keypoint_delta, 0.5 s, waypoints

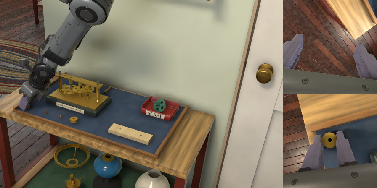R -367 693 1096, -44 87 24, 48 0 88, 26. L -516 506 1271, 14 99 -7, 30 -11 -95, 94. Base. Camera 723, 3 50 87, 100 -6 0

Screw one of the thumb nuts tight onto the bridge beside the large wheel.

R501482501517502526494502479 L500500500 B500500500
